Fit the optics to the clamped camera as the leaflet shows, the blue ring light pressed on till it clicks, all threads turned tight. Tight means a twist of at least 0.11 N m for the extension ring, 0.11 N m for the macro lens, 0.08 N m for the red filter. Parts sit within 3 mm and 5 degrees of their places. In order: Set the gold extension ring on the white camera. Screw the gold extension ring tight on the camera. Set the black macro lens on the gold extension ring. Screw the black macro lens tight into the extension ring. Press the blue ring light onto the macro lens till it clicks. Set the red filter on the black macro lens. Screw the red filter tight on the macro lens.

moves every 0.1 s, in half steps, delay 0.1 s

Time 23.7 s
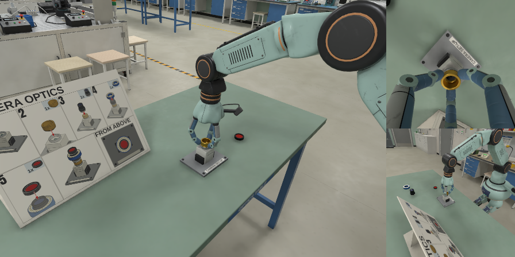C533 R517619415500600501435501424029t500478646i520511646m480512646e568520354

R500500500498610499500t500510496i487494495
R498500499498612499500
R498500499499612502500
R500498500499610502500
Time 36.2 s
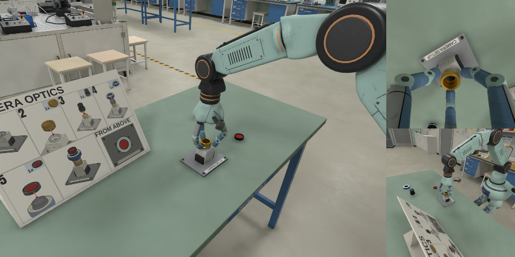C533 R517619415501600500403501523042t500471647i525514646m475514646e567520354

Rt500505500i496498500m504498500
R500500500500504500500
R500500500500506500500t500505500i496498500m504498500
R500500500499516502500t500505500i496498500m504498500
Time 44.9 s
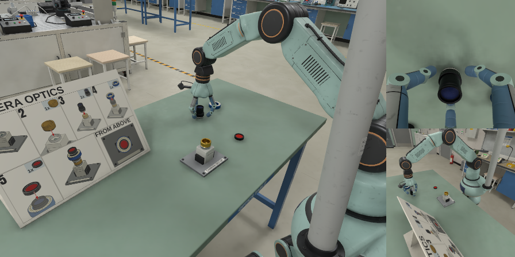C533 R515634489500600499565500576057t500464647i532519646m468519647e562528430

Rt500506500i496498500
Rt500506500i496497500m504498500
Rt500506500m504498500
Rt500506500i497498500m504498500
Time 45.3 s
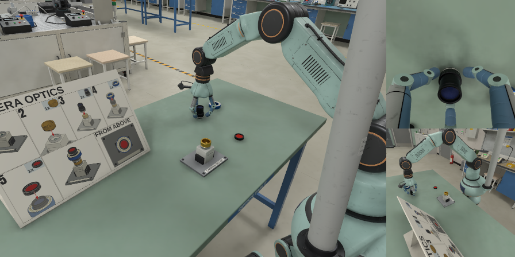C533 R515634489500600499565500576044t500472647i527516646m473515647e562528430

Rt500500499i496498500m504498500
Ri496498500m504498500
Rt500498500i496498500m504498500
Rt500504500i497498499m503498499
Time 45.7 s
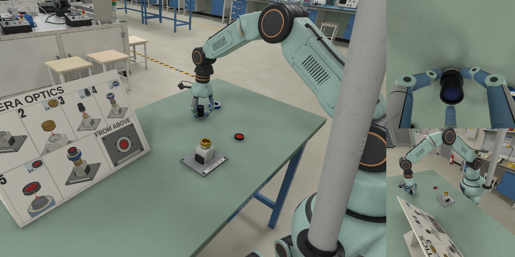C533 R515634489500600499565500576038t500473646i524514647m477513647e562528430

Rt500508498i492496497m508496497
Rt500512496i487493494m513493494
Ri487493494m514493494
hold
R500492500
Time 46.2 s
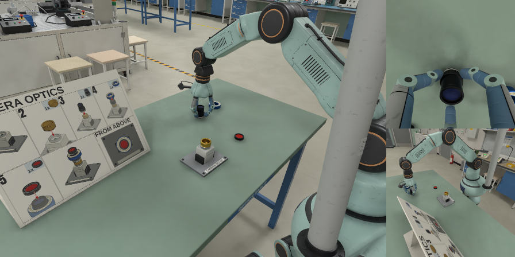C533 R515634489500600499565500576034t500477646i523513646m478513646e562528430

R500478500
R500464493502496501500
R502454477500486500500
R501452452500474500500
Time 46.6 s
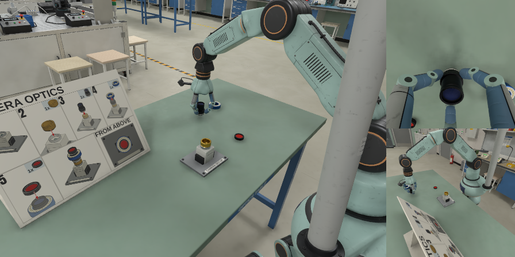C533 R515627487500600500561500579034t500477646i523513646m478513646e564523427

R503460429500466500500
R503466412500462500500
R503466405498462499500
R504466403498462499500
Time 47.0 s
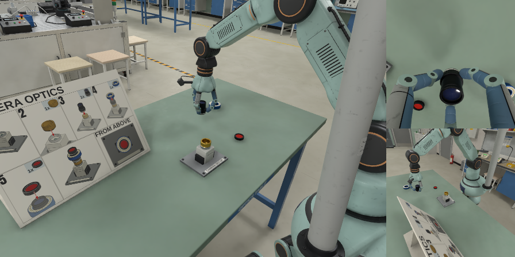C533 R515619469500600500538500592034t500477646i523513646m478513646e568511416

R505466401498462499500
R505464401498462499500
R504464400498460499500
R502468402498460499500
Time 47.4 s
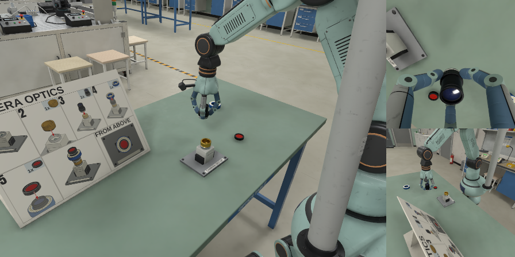C533 R516612448500600500509500600034t500477646i523513646m478513646e574500403

R504470403498462499500
R505474406498462499500
R503480407500462500500i487494495
R502486421500462500500
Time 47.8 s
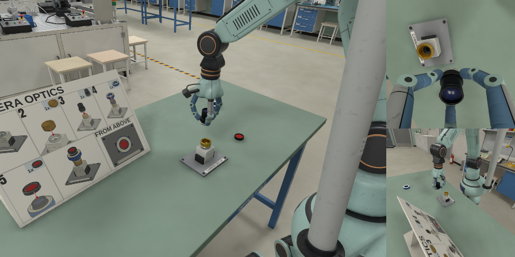C533 R517606427500600501480499598034t500477646i523513646m478513646e580493393

R501490435498462499500
R501494452496466499500
R500494468497476501500
R501496484500468500500
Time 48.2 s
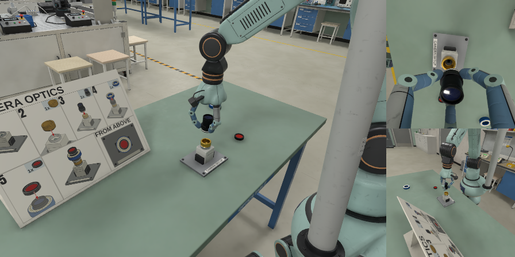C533 R517604416500600500457500591034t500477646i523513646m478513646e583491389

R500498493500444500500
R498500499498426499500
R500500500498416499500
R500500500500408500500
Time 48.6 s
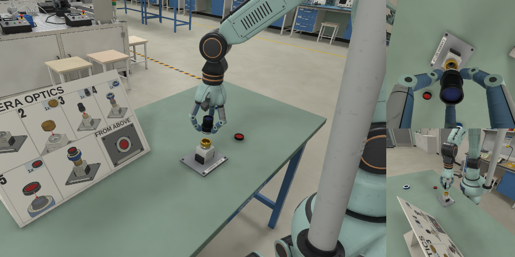C533 R517604415501600499418501558034t500477646i523513646m478513646e583491389

R500498500502406501500
R500498500502406501500
R500500500500406500500
R500500500500408500500
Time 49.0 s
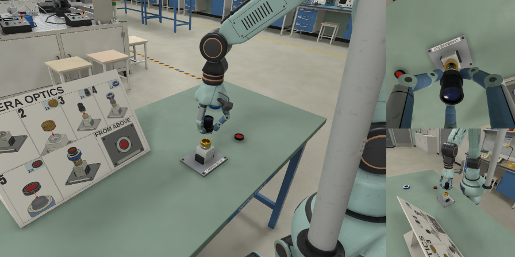C533 R517604415500600500400500490034t500477646i523513646m478513646e583491389

R499500502500410500500
R500498500502410501500i487495495m514494494
R500498500502408501500
R500500500501426498500
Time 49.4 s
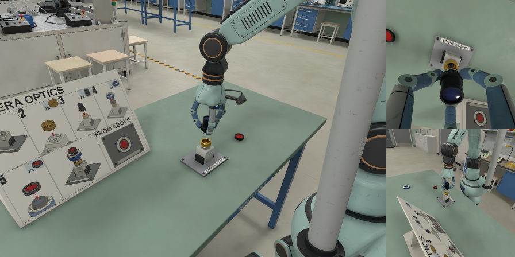C533 R517604415500600500429500429034t500477646i523513646m478513646e583491389

R500500500501464498500
hold
hold
hold
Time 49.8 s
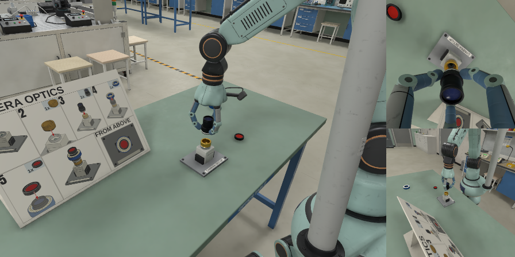C533 R517604415500600501441501419034t500477646i523514646m478513646e583491389

hold
R501512503
R501524503
R499528502
R500528500
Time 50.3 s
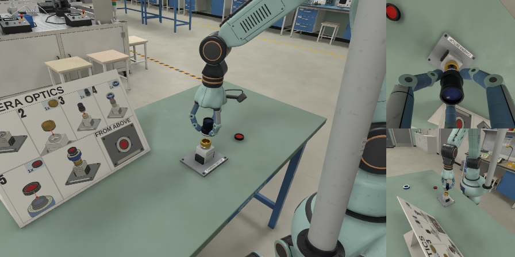C533 R517608416500600500441501419034t500477646i523514646m478513646e581492390

R500522500
R500514500
R500510500
R500508500500502500500
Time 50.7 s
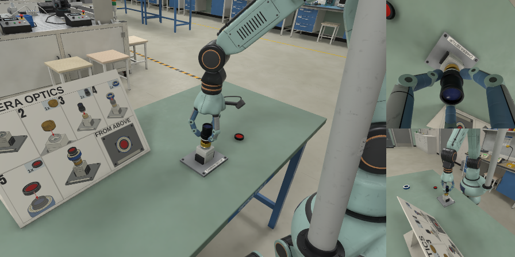C533 R517612416500600500441501419034t500477646i523514646m478513646e579493391

R500506500500516500500
R500502500499534502500
R501500498499566502500
R498500499500594500500
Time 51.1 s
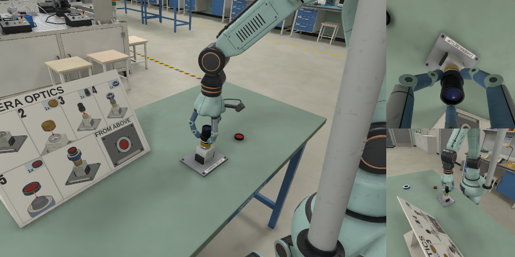C533 R517613416500600500427500432034t500477646i523514646m478514646e579493391

R498500499500606500500
R498500499500606500500i485495494m514494494
R498500499500608500500
R497500501499610502500
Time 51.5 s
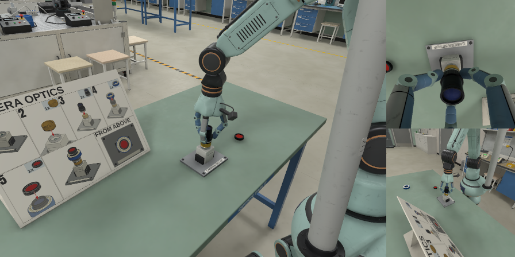C533 R517613415501600501400501504034t500477646i523513646m478514646e578493391

R499500502499608502500
R499500502499608502500
R499500502500608500500i486496495m513494494
R499498502500610500500
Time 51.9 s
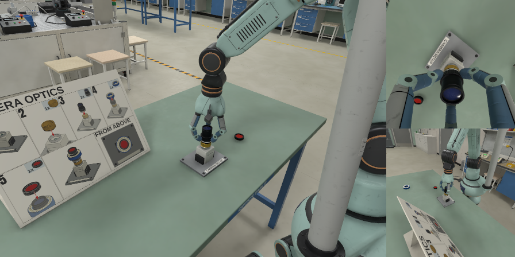C533 R517613415500600500434500576034t500477646i523513646m478513646e579493391

R499498502500608500500
R499498502499608502500
R501498503499608502500
R501498503500610500500
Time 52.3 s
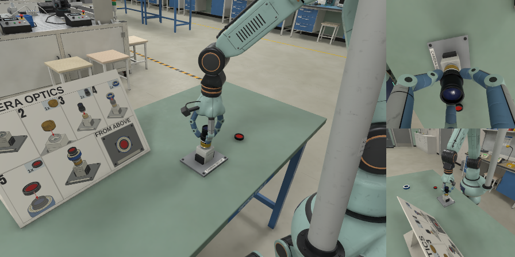C533 R517613415500600500510500599034t500477646i523513646m478513646e579493391

R501496503500608500500
R502496504500608500500
R503496502500610500500
R503496502498608499500
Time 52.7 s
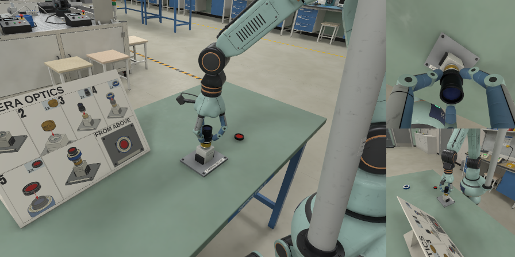C533 R516613415500600500579500561034t500476646i523513646m478513646e579493391

R503496502498608499500
R503496502500600500500
R504496501500564500500
R504496501500524500500
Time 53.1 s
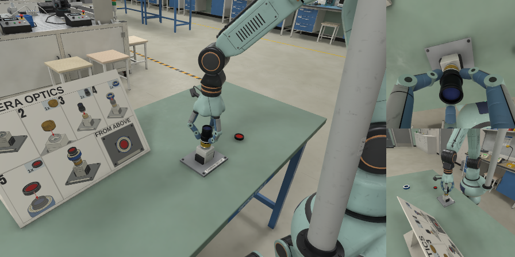C533 R516613415499600500600501491034t500476646i523513646m478513646e579493391

hold
hold
R504498501t500508497i489497496m510496496
R504500501501492498500t500503499i496499499m503499499
R504500501501482498500t500499500i501501500m499501500
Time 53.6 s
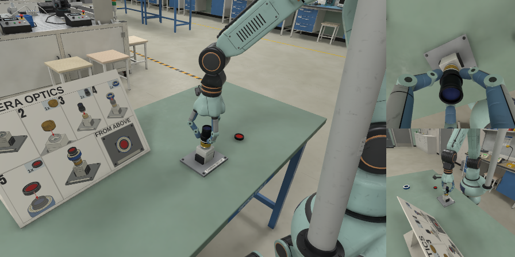C533 R516613415499600500599501486035t500476646i523513646m477512646e579493391

R503498499498468499500t500497500i503502500m498502500
R503500499498446499500t500496500i504503500m497503500
R503500499500424500500
R500500500502406501500i501501500
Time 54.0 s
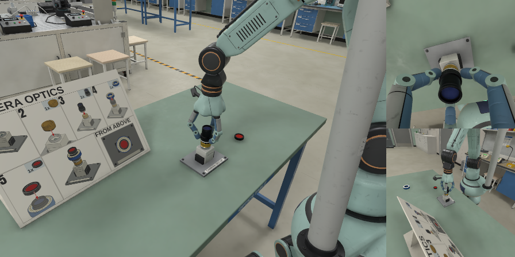C533 R517613415500600499598500518042t500471647i526515646m475514646e579493391

R500500500502394501500t500498500
R500500500500390500500t500498500i501500500
R500500500500388500500
R500500500500392500500
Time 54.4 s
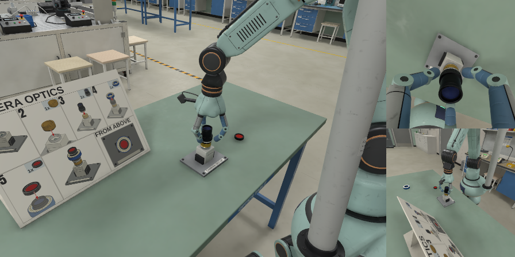C533 R517613415500600499556501583046t500469647i527516646m473515646e579493391

R500500500502392501500m499501500
R500500500502388501500
R500500500501388498500
R500500500501390498500
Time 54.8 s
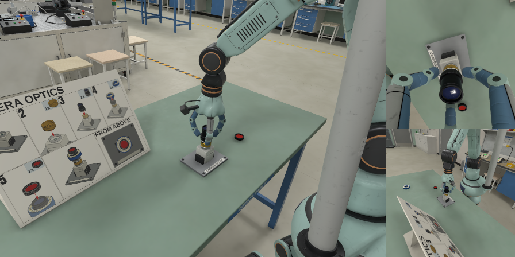C533 R517613415500600500477500597047t500469647i527516646m473516646e579493391

R499500502500392500500
R500500500500390500500
R500500500500388500500
R500500500500388500500
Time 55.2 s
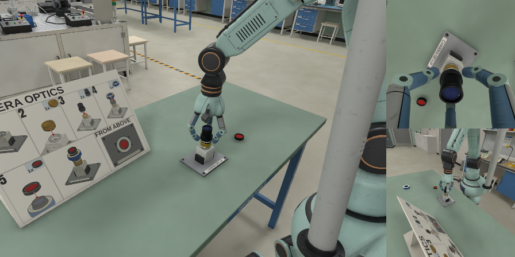C533 R517613415500600500413500549047t500469647i527516646m472516646e578493391

R500500500500390500500
R500500500502390501500
R500500500502390501500
R500500500500390500500
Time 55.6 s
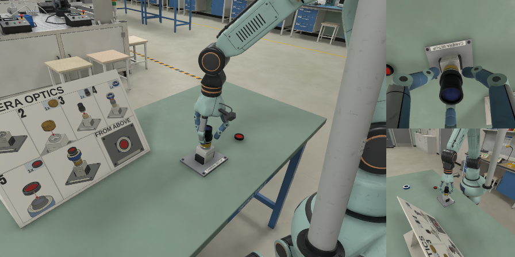C533 R517613415500600500405500468047t500469647i527516646m472516646e579493391

R500500500501390498500
R500500500503388499500
R500500500502388501500
R502500501500390500500
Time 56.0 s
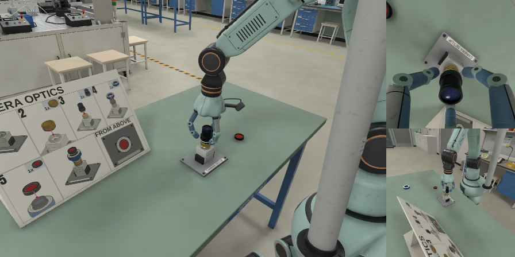C533 R517613415500600501459501409047t500469647i527516646m472516646e579493391

R502500501500390500500
R500500500500390500500
R500500500502390501500
R500500500502390501500
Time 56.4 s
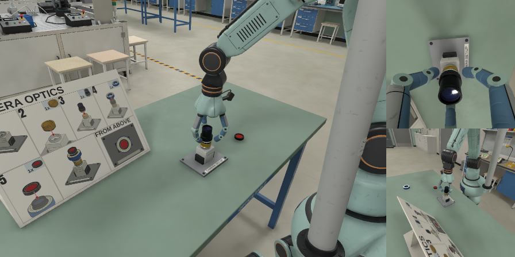C533 R517613415500600500540500408047t500469647i527516646m472516646e579493391

R500500500501396498500
R500500500501436498500
R500500500500478500500
hold
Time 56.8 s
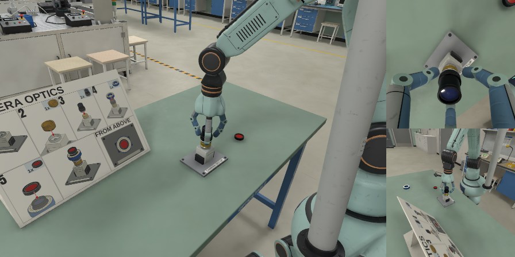C533 R517613415500600500585500447047t500469647i527516646m472516646e579493391

hold
R500500500500502500500t500505500i496498500m504498500
R500500500500506500500
R500500500500518500500t500505500
